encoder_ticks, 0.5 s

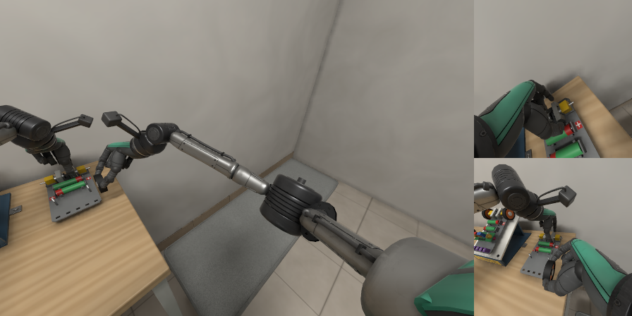R joints 74 5 -56 65 74 -53 33, 602 175 937, -30 64 -71, 91 42 0, 27, tips 14 17 124, 15 74 125, 6 46 62, -10 43 56, -22 41 51. L joints 90 35 -75 59 49 -69 51, 728 299 896, 0 1 -100, -91 -42 -1, 34, tips 15 -14 124, 15 -81 125, 6 -44 74, -10 -40 66, -21 -39 59. Torso joints 201. Base. Head -20 26. Camera 165 -32 1264, 75 -31 -58, -34 -94 6
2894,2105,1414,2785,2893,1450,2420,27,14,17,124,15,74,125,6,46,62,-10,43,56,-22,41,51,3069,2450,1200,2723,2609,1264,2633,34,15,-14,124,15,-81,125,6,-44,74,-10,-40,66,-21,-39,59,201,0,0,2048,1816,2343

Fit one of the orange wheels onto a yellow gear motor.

2895,2106,1415,2784,2894,1449,2419,12,16,30,122,17,62,123,6,46,62,-10,44,55,-21,41,51,3066,2452,1198,2727,2605,1266,2638,25,15,-16,124,15,-71,125,6,-44,74,-10,-40,65,-21,-40,59,200,0,0,2048,1816,2343
